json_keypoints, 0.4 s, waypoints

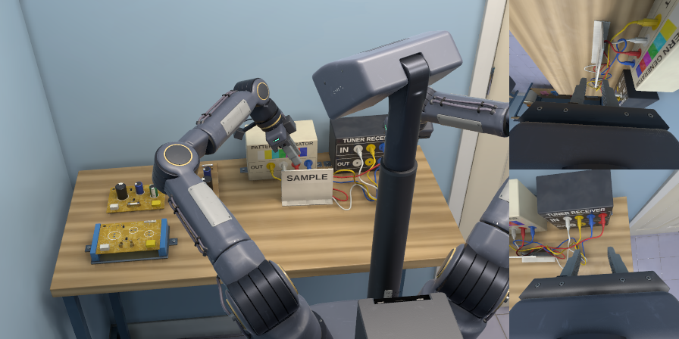R 586 -196 187, 52 0 -85, 0 -100 0, 50. L 593 73 166, -3 -48 -88, 100 -6 0, 28. Base. Camera -735 232 1165, 79 -3 -61, -7 -100 -4
{"right": {"points": [523.0, -196.0, 289.7, 585.7, -160.9, 187.4, 585.6, -230.9, 187.3]}, "left": {"points": [596.0, 131.2, 270.8, 616.9, 72.0, 165.7, 568.8, 74.7, 165.7]}, "base": [0.0, 0.0, 0.000]}

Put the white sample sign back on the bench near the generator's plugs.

{"right": {"points": [523.1, -196.0, 289.7, 585.8, -160.8, 187.4, 585.7, -230.8, 187.3]}, "left": {"points": [583.0, 143.4, 293.3, 603.9, 84.3, 188.2, 555.9, 87.0, 188.1]}, "base": [-0.1, 0.0, 0.000]}
